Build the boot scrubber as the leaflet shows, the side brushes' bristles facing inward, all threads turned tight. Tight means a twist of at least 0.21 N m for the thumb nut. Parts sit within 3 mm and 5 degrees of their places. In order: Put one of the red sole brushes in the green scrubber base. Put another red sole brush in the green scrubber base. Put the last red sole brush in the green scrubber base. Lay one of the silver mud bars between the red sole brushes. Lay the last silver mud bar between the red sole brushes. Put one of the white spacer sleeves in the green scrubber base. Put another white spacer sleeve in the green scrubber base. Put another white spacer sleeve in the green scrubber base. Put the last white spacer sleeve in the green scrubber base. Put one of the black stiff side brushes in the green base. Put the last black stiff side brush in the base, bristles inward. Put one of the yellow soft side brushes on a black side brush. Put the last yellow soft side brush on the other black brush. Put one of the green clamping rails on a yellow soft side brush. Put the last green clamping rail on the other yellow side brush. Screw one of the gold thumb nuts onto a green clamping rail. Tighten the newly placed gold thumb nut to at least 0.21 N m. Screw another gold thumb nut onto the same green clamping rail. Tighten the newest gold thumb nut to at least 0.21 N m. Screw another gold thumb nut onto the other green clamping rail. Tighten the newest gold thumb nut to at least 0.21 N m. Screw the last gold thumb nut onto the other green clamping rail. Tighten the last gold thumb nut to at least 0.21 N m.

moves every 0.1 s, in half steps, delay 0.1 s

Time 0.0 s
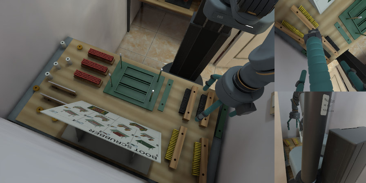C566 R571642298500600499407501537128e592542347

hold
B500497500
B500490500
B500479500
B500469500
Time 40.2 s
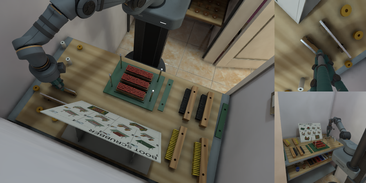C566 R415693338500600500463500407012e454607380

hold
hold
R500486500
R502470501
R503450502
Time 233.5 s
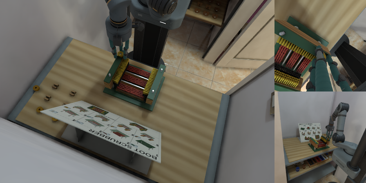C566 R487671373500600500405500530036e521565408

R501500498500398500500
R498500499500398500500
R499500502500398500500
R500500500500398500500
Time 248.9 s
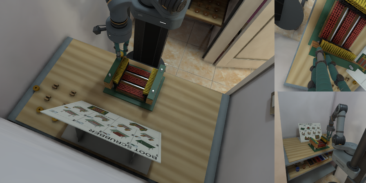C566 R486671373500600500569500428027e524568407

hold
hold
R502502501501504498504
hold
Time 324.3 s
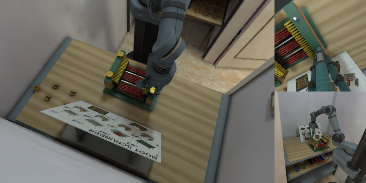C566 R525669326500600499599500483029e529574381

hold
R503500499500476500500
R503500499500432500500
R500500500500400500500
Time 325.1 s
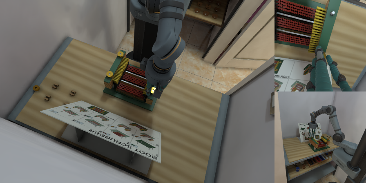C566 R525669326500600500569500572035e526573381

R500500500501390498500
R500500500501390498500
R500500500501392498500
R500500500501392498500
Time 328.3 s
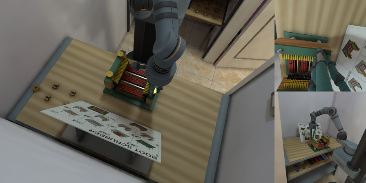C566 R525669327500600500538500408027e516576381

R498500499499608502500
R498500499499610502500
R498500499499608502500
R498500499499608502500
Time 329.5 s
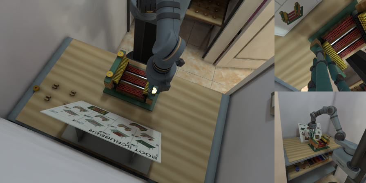C566 R525669326500600500413500550027e521574381

R497500501499610502500
R497500501499610502500
R497500501499610502500
R497500501501610503500
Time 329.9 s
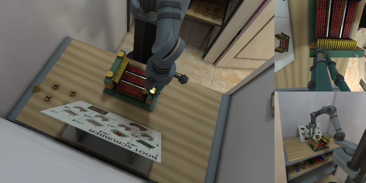C566 R525670326501600500479500598027e523574381

R497500501501608503500
R499500502501608503500
R499500502501608503500
R499500502501610503500
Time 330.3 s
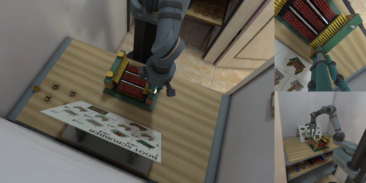C566 R525670326501600500558500581027e526574381

R499500502501610503500
R499500502501610503500
R499500502501610503500
R499500502501584503500
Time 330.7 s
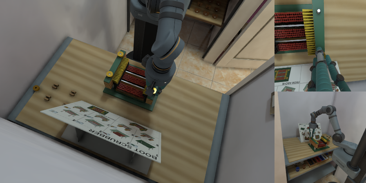C566 R525670326501600499599499510027e528574381

R499500502502540501500
hold
hold
R500500500502498501510
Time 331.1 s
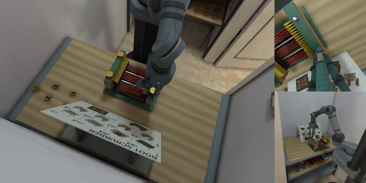C566 R525670326500600500598500482027e529574381

R500500500502500501508
R501500503500500500500
R502500501
R500500500500492500500
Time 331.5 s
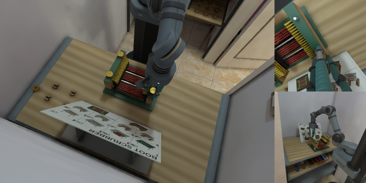C566 R525670327500600500598500483035e529574381

R501500498500454500500
R500500500500412500500
R500500500501394498500
R500500500501392498500
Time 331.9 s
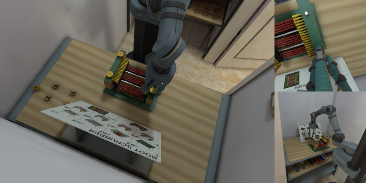C566 R525670327500600500596500527035e528574381

R500500500501390498500
R500500500500390500500
R500500500500390500500
R500500500501392498500
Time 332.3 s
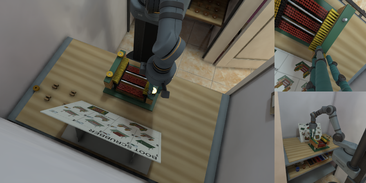C566 R525670327500600500544500590035e525573381

R500500500501392498500
R500500500501390498500
R500500500501390498500
R500500500501392498500
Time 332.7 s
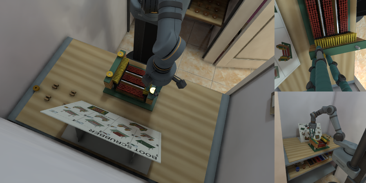C566 R525670327500600500463500593035e523574381

R500500500501392498500
R500500500501392498500
R498500499501392498500
R498500499500390500500
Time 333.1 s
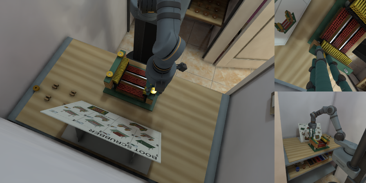C566 R525670327500600500406500535035e520574381

R500500500500390500500
R502500501501392498500
R500500500501392498500
R498500499501390498500
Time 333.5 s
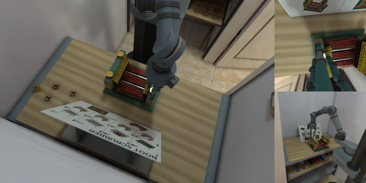C566 R525670327500600500416500445035e518574381

R500500500501390498500
R500500500500392500500
R500500500500392500500
R500500500503390499500
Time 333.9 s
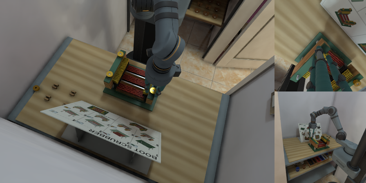C566 R525670327500600500484500401035e517575381

R500500500503390499500
R499500497500400500500
R500500500500438500500
R500500500500478500500
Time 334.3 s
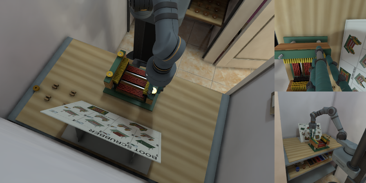C566 R525670326500600500548500412035e516576381

hold
R500500500500500500485
hold
hold
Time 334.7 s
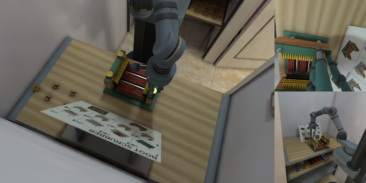C566 R525670326500600500552500415031e516576381

hold
hold
hold
R498500499500508500500
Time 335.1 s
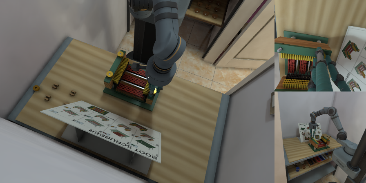C566 R525670327500600500552500415027e516576381

R498500499500548500504
R498500499499588502500
R498500499499606502500
R498500499499610502500
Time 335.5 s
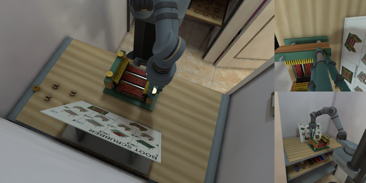C566 R525670327500600501499501400027e517576381

R498500499499608502500
R498500499499608502500
R498500499499610502500
R498500499499610502500
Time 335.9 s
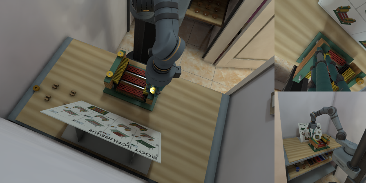C566 R525670327501600501432501426027e518575380

R498500499499608502500
R498500499498608503500
R498500499500610504500
R498500499499610502500
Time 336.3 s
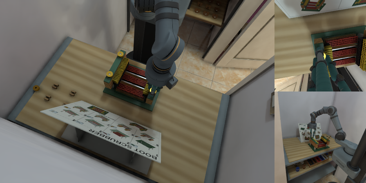C566 R525670327500600500401500511027e520574380

R498500499499610502500
R498500499499608502500
R497500501499608502500
R497500501499610502500
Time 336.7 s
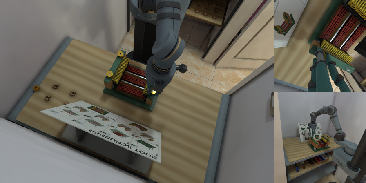C566 R525670326501600500433501574027e522574381

R497500501501610503500
R497500501501610503500
R499500502501610503500
R499500502501608503500
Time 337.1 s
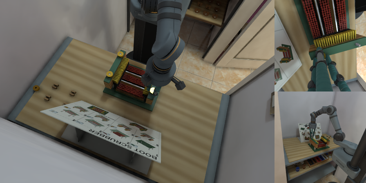C566 R525670326501600500511500599027e524574381

R499500502501608503500
R499500502501608503500
R499500502501610503500
R499500502501610503500
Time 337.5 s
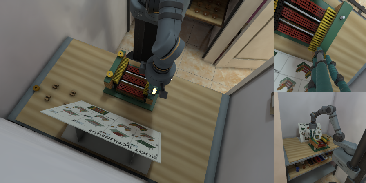C566 R525670326501600500581500559027e527574381

R499500502501608503500
R499500502501602503500
R499500502501564503500
hold
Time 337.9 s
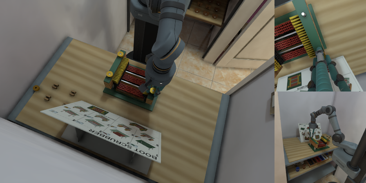C566 R525670326500600500599500486027e529574381

R500500500500502500500
hold
hold
R500500500500500500510
R500500500500500500508
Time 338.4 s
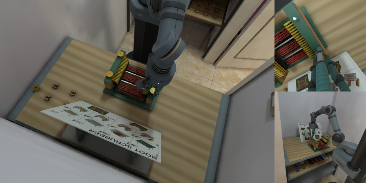C566 R525670326500600500598500482028e529574381

hold
hold
R502500501500492500500
R502500501500456500500
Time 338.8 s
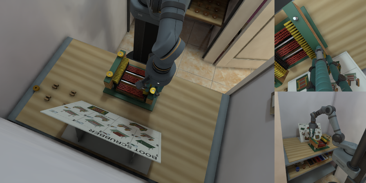C566 R525670326500600500599500483035e529574381

R500500500500418500500
R498500499500402500500
R498500499501400498500
R500500500501398498500
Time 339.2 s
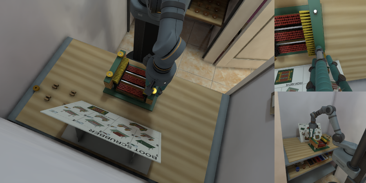C566 R525670326500600500591500542035e527574381

R500500500501398498500
R500500500500398500500
R500500500500398500500
R500500500501398498500
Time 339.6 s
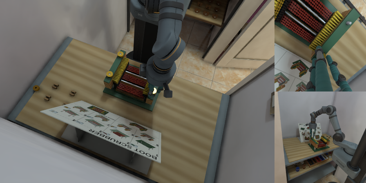C566 R525670326500600500525500597035e525573381

R500500500501398498500
R500500500501398498500
R500500500501400498500
R500500500501400498500
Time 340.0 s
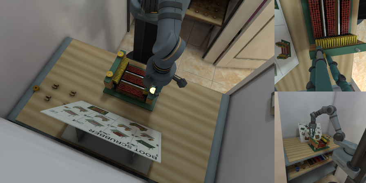C566 R525670326500600500458500591035e523574381

R500500500501398498500
R500500500500398500500
R500500500500398500500
R500500500501398498500
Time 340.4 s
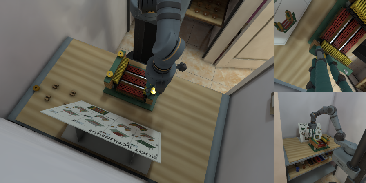C566 R525670327500600500406500535035e521574381

R498500499501400498500
R498500499501400498500
R500500500501398498500
R502500501501398498500
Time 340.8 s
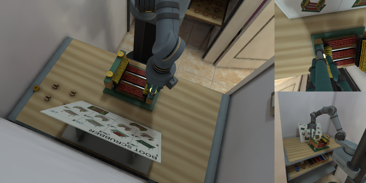C566 R525670326500600500408500460035e519575381

R500500500500398500500
R498500499500398500500
R500500500500398500500
R500500500503398499500
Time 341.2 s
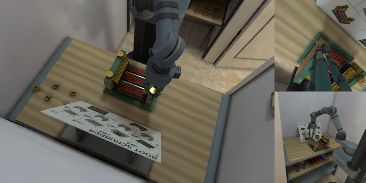C566 R525670326500600500463500407035e517575381

R500500500503406499500
R500500500500442500500
R500500500
R500500500500498500500
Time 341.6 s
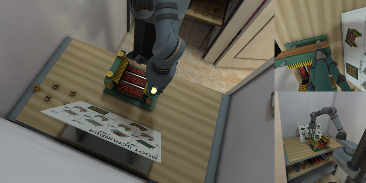C566 R525670326500600500518500402035e516576381

R500500500500500500485
hold
R500500500
hold
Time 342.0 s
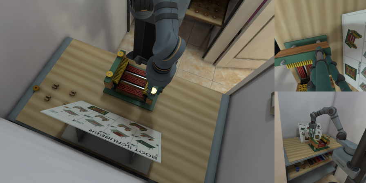C566 R525670326500600500518500402028e517576381

hold
hold
R497500501500508500500
R497500501500544500504
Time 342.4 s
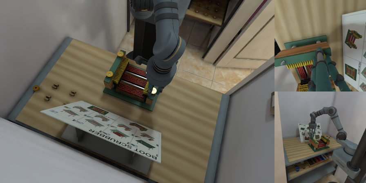C566 R525670326500600500517500402027e517576381

R497500501500584500500
R497500501500602500500
R497500501499604502500
R499500502499604502500
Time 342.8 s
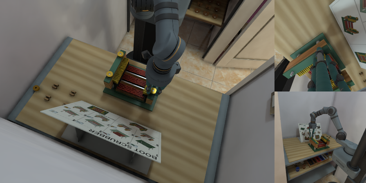C566 R525670326500600500457500410027e518575381

R499500502499604502500
R499500502499604502500
R499500502499604502500
R500500500499604502500
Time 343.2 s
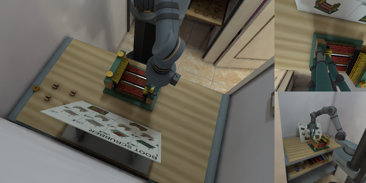C566 R525670326500600500406500467027e519574381

R500500500500604500500
R500500500499604502500
R500500500499604502500
R500500500499604502500
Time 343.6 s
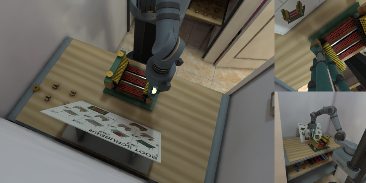C566 R525670326500600500411500545027e521574381

R500500500499604502500
R500500500499602502500
R500500500499604502500
R500500500499606502500
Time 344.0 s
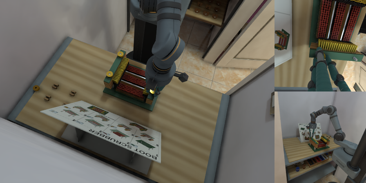C566 R525670327500600500467500594027e523574381

R500500500499608502500
R498500499499610502500
R496500500502610501500
R496500500500612500490
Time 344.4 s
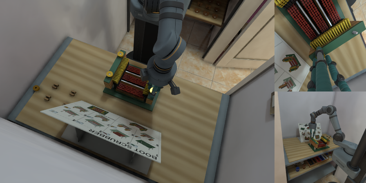C566 R525670326500600499542501591029e526574381

R499500502500614500500
R502500501499612502500
R498500499501604503493
R497500498499570502500
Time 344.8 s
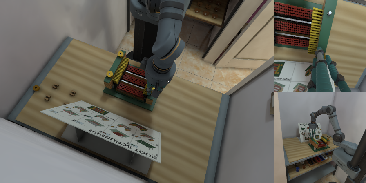C566 R525670326500600500594500535028e528574381

hold
R498500503500510500492
R499500502
hold
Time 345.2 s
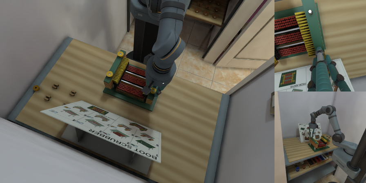C566 R525670326500600499599500514027e528574381

R499500502502502501504
hold
hold
R499500502500532500500
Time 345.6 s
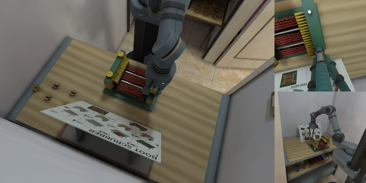C566 R525670326500600500599500514027e529574381

R499500502500558500500
R502500501500544500500
R501500498500520500490
hold
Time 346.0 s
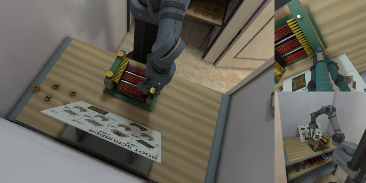C566 R525670327500600500599500487027e529574381

R498500499
R498500499500502500504
hold
hold
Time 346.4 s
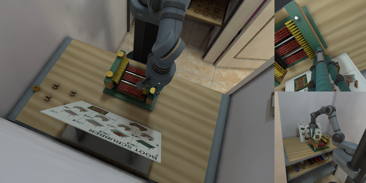C566 R525670327500600500599500486027e529574381

R498500499502502501515
hold
hold
hold
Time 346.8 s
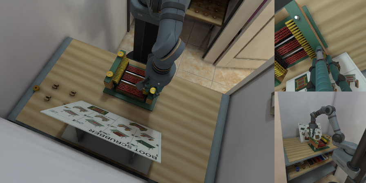C566 R525670326500600501599500485042e529575380

R502500501
hold
hold
R500488500
R500470500
